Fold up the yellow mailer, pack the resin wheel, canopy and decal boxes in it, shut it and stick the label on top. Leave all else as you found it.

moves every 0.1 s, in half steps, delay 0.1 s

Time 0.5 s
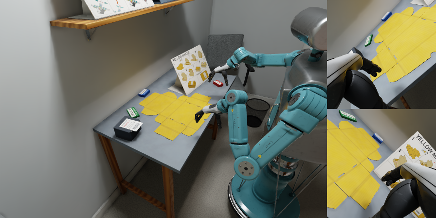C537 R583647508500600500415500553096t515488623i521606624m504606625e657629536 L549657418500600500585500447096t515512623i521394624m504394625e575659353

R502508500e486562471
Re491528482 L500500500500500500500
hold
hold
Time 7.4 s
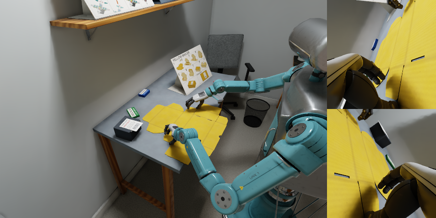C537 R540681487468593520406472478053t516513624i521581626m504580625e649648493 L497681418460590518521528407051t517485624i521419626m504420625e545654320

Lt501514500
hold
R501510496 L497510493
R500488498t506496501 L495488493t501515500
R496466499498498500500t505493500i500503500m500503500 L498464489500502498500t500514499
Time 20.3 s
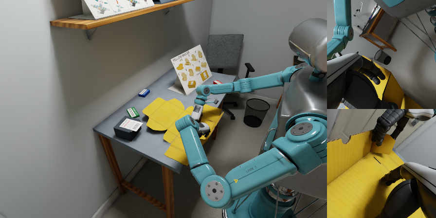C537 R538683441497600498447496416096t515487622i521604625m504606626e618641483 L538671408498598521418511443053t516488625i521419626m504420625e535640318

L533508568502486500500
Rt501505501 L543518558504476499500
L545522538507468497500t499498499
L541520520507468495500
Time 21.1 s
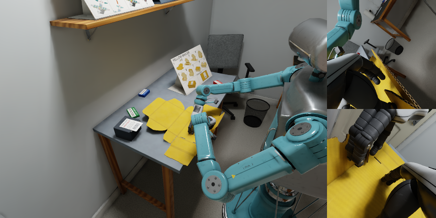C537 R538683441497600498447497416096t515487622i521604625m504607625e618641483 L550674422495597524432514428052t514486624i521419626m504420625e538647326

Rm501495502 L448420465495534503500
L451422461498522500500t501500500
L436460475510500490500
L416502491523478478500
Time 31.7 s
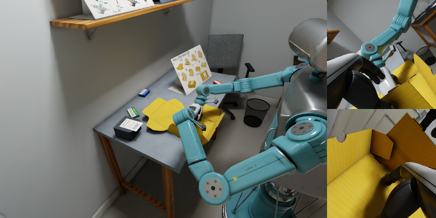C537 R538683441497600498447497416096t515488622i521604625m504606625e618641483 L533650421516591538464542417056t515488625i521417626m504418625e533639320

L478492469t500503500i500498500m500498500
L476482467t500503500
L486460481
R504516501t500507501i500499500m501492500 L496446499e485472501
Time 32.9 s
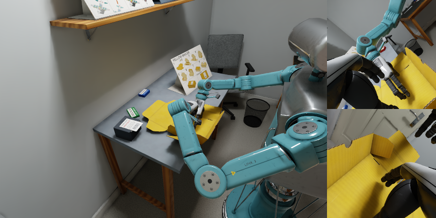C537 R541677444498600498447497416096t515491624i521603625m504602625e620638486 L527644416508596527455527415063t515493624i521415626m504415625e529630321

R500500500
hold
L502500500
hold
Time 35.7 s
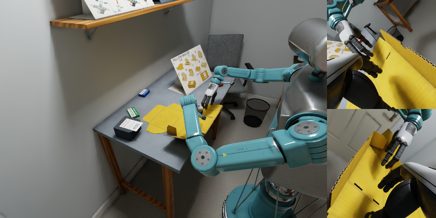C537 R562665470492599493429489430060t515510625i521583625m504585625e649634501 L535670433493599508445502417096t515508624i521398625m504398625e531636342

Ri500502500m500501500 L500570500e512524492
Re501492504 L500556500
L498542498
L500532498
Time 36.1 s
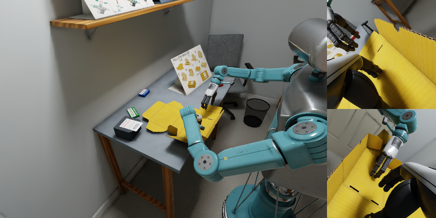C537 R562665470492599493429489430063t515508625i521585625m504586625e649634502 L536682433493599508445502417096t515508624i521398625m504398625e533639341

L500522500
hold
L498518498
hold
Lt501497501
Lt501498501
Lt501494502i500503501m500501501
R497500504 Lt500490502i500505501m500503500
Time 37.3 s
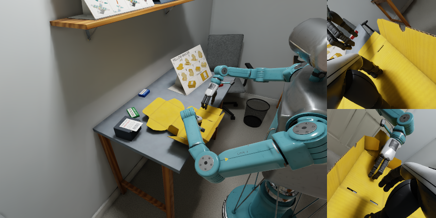C537 R562665470492599493429489430063t515508625i521585625m504586625e649633502 L536683433492599508445503417094t514509624i521401626m504399625e534641341

R502504502500502500500t500502500i500498500m500498500 Lt501496502i500499500m500500501
R523512509497516505500t500506500i500496500 Lt501497501m500499500
R548522516494530509500t500501500i500498500m500498500 Li500499500
R560526518492536511500t500501500i500499500 Lt501494501i500501500m500500501
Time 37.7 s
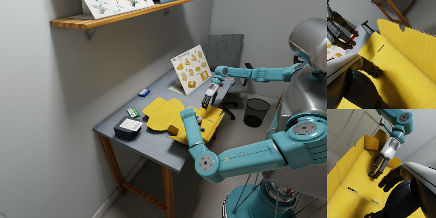C537 R565667471489599492424487436057t515511625i521583625m504584625e659633503 L536683433492599508445503417096t515510624i521400626m504399625e534640341

R561528512491538513500t500510499i500493499m500495499 Lt501493502i500502500m500501500
R562534488494536511500t500501500i500498500m500498500 Lt501494502i500501500m500500501
R561540461494530509500t500506500i500495500m500497500
R544532446494518507500t500497500i500502500m500500501 Lt500495501i499500500m500499500
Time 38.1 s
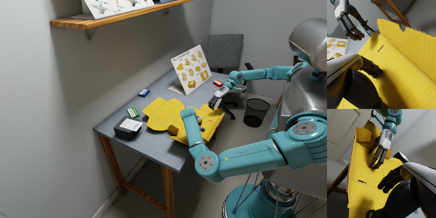C537 R577672472480598491412478457049t515516624i521579625m504581625e677630502 L536683434492599508445503417096t515510624i521400626m504400625e534640341

R524524442 Lt500496501
R495516442498498502500 Lt501497501
R475510444500488500500 Li500499500
R475502464502470500500m500500499
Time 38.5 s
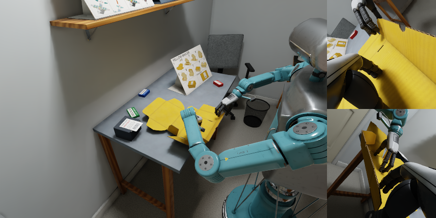C537 R583678460476596490410474464052t515514624i521580625m504581626e682633499 L536683433492599508445502417096t514510624i521399626m504399625e534640341

R486496487504454501500
R491490502508448502500
R491486504509448504500 Lt501495502i500502501m500500501
R489484502511446504500 Lt501494502
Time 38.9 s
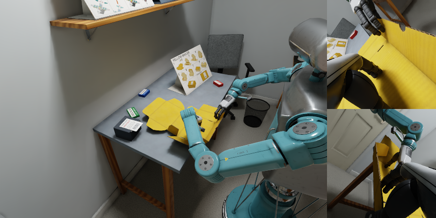C537 R579677455478597487425475439052t515513624i521581625m504581625e673634501 L536683433492599508445502417096t515510624i521399626m504399625e534640341

R489484502513446507500 Lt501493502m500501501
R488486500515448507500t499500500
R484488497519450506500 Lt501494502
R475486491523456507500i501500501
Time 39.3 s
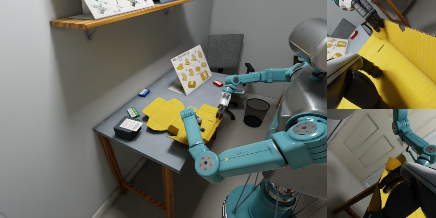C537 R577673455478597489460480411053t516513624i521580625m504581625e660635502 L536683433492599508445503417095t515510624i521400626m504399625e534640341

R464484485523464509500
R449486471517480507500 Lt501495501
R439492457509496506500
R444504442501512504500t498501500 Lt501492502i500502500
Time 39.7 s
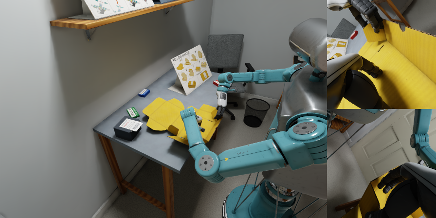C537 R570671452475597496481491402053t516512624i521581626m504581625e649636500 L536683434492599508445503417095t514510624i521401626m504400625e534640341

R458516436495524505500 Lt501493502i500501500
R477526442493530505500t498502500 Lt501494502i500499500
R491524453491532506500 Lt501495501m500499500
R499516473493522505500t500502500 Lt501496501i500498499
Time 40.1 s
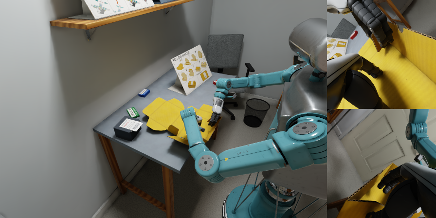C537 R561674438471596499464489407053t513512624i522581626m504581625e642643494 L536683434492599508445503417095t515510624i521401626m504400625e534640341

R501500494498504502500t501502500
R501468527505482497500
R504436552507466495500t502502500 Lt501497501i500498499
R514418560507468495500t502501500
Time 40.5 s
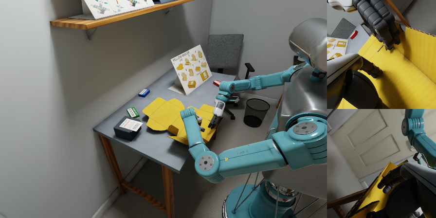C537 R561670439471596499467489406052t514514624i522581626m504581625e641638497 L536683433492599508445502417095t514510623i521401626m504399625e534640341

R519420557503478496500t501500500
R499460567485500503500t500499500
R472502580467520510500t500499500
R459526590460530514500 Li501497499
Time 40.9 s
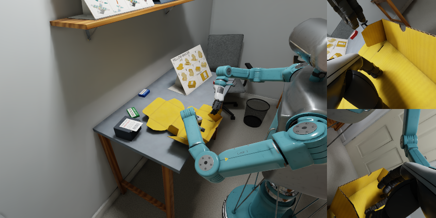C537 R563658450471596494477487404052t515514624i522581626m504581625e643633501 L536683434492599508445503417095t514510623i520401626m504400625e534640341

R457530591460532514500
R457530589460532514500
R458530587460532516500
R458530585460532516500 Li500497499
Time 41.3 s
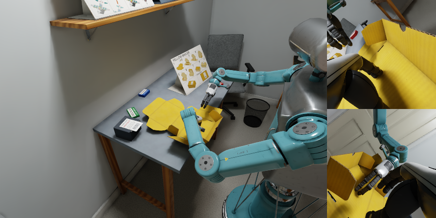C537 R553663471456585472458453423052t515514624i522581626m504581625e651642497 L536683434492599508445503417095t514511623i521401626m504400625e534640341

R459530583460532514500
R459530583460532514500
R459530582462530515500
R463526570469526512500
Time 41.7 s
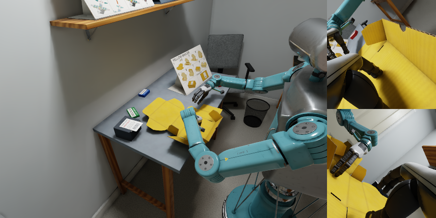C537 R544669489439569460450428452052t515514624i522581626m504581625e644649490 L536683434492599508445503417095t514511623i521401626m504400625e534640341

R469524551476522509500
R480532520487512505500
R484540497496504501500
R491528492
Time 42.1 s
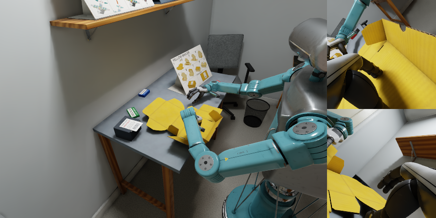C537 R539673497430558459450419470052t515514624i522581626m504581625e637650486 L536683434492599508445503417095t514511623i521401626m504399625e534640341

hold
R498502500
hold
hold
hold
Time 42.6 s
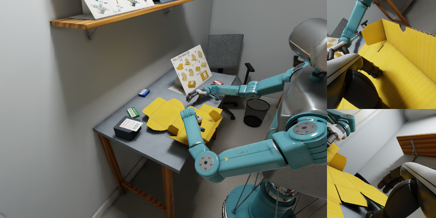C537 R538677496430558459450419470052t515514624i522581626m504581625e635651485 L536683434492599508445503417095t514511623i521401626m504399625e534640341

R493504494
R488508487e500502500
R487506483e500502498
R489500484500500498500
R494486480504500493500
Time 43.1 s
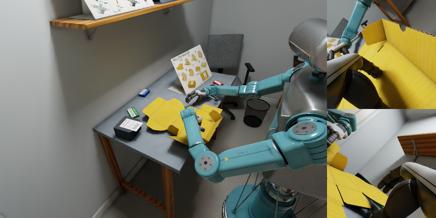C537 R536677494430559459450419470051t515515624i522581626m504581625e635651485 L536683434492599508445502417095t514510623i521401626m504399625e534641341

R501470476507500487500
R498454461510500482500
R486448446512498480500
R472456435515494478500
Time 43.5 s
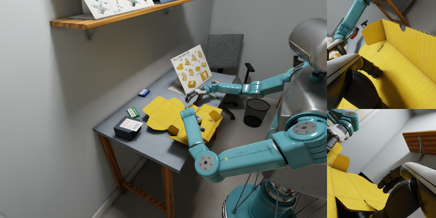C537 R536672488436567462442426466053t514513624i522581626m504581625e642651488 L536683434492599508445503417095t514511623i521401626m504400625e534640341

R462468433515492476500t501501500
R456488434512492480500e454464513
R451506437509494484500e447474498
R454524446507496487500t501502500e448486485
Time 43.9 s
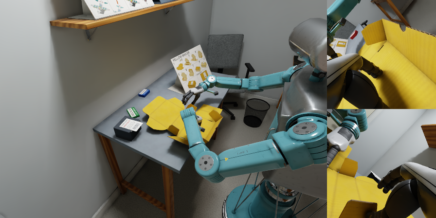C537 R529666474449580467434440456054t515512624i522581626m504581625e638643492 L536683434492599508445503417095t514511623i521401626m504399625e534640341

R459532459506498489500e455494481
R471536474506500491500t502502500
R478532485506500493500
R489520496
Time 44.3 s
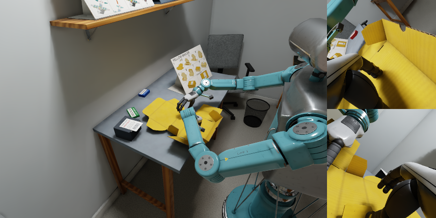C537 R521672465458586471429449451052t516513624i522581626m504581625e626642488 L536683434492599508445503417095t514511623i521401626m504399625e534640341

R499502504500500500500
R522474523494500507500t500501500
R546452546489502514500
R558460567488504518500t499500500
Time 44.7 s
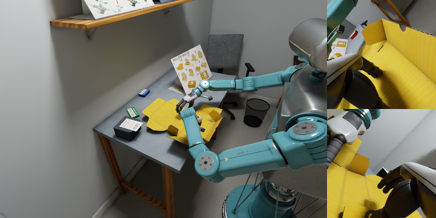C537 R522671466457585470430448452052t516514624i522581626m504581625e628642489 L536683434492599508445503417095t514511623i521401626m504399625e534640341

R557480573491502514500t499503500i500497499m500498500
R540492545505490497500t499505500i500494499m500492500
R520494510523476478500m500490500
R511494494531470469500t500504500i500496500m500496500
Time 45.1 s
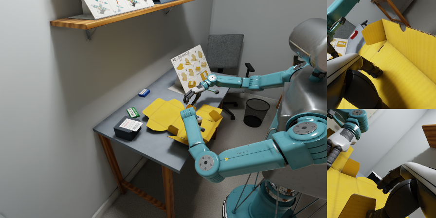C537 R533665478451581467434441453046t515517624i522577625m504578625e640643494 L536683434492599508445502417096t514511623i521401626m504399625e534641341

R512494492531470468500t500504500i500496500m500496500e452438515
R512494490531468468500t500504500i500496500e449440508
R512494490531470468500t499500500i499500500m499500500e445446499
R510498492528474473500t500508498i499495499m500498499e453458492
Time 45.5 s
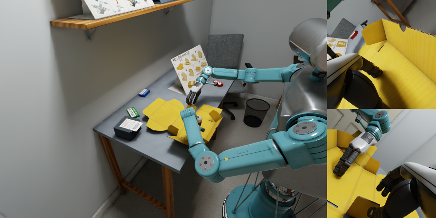C537 R538664477481596482439474425034t515522624i521571625m504570625e627628497 L536683434492599508445503417096t514511623i521401626m504399625e534641341

R507496493520480480500t500502500i500499500m500499500
R505498497511488488500t501506499i500497500m500498500
Rt501513497i500493499m500496499
R498502502t500498501i500500501m500501501
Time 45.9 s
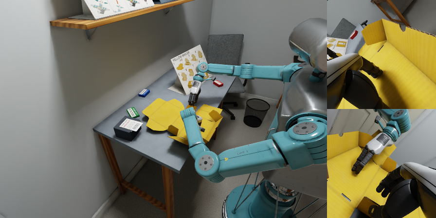C537 R540663476495600492447491416029t515526624i521570625m504569625e622623496 L536683434492599508445503417096t514511623i521401626m504399625e534640341

Rm500502501
hold
hold
R498516502498500502500t500501500i500498500m500498500
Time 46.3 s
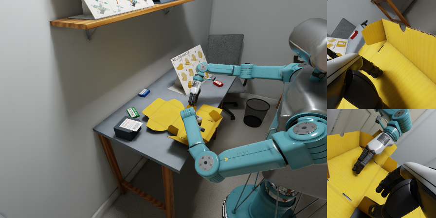C537 R540663476495600493447491416030t515525625i521569626m504570625e622623495 L536683434492599508445503417096t514511623i521401626m504399625e534640341

R499530504495500503500t500504500i500496500m500497500
R500534502495498503500t500505499i500496499m500499500
R498530500495498503500t501513497i500492498m500497499
R496524499t500503500i500497500m500495500
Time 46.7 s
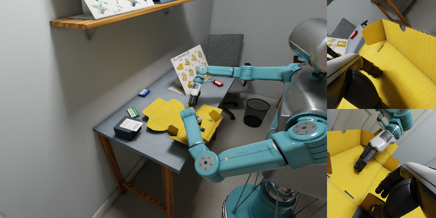C537 R540668476493599490448488416024t515528624i521566625m504568625e622626495 L536683434492599508445503417096t514511623i521401626m504399625e534640341

R496522499t500507498i500495499m500496499
R496514499t499496501i500501501m500499500
R498506500t500502500i500498500m500499500
Rt501511497i500492498m500495499
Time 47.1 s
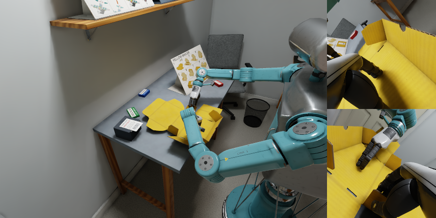C537 R539672476493599489448487416014t515533623i521561625m504564625e622628494 L536683434492599508445503417096t514511623i521401626m504399625e534640341

Rt500501501i500498500m500496500
Rt499499502i500498501m500496501
Rt499493502i500504501m500497501
Rm500496500
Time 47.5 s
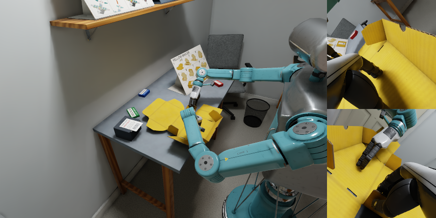C537 R539672476493599489448487416008t515536624i521558625m504560625e622628494 L536683434492599508445503417096t514511623i521401626m504399625e534640341

Rm500495500
Rm500495500
Rm500495500
Rt501511497i500495498m500498498
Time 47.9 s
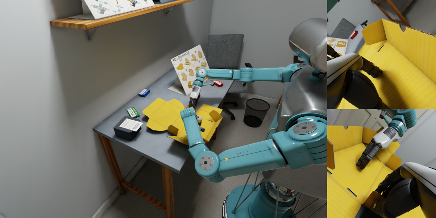C537 R540672476493599489448487416010t515533624i521560625m504553625e622628494 L536683434492599508445503417096t514511623i521401626m504399625e534640341

Rt503524491i499486495m500495496
Rt500499501i500498501m500500501
Rt500495501i500506502m501500500
Rt501509497i500498499m501495498
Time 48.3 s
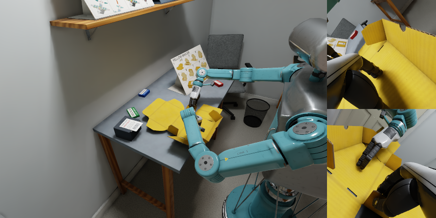C537 R539672476493599489448487416000t515539623i520554624m504554625e622628494 L536683434492599508445503417096t514511623i521401626m504399625e534640341

Rt503525489i499487494m501492495
Rt504531484i499482491m500489493
Rt504527486i500486493m500487493
Rt504527486i501485493m501486493
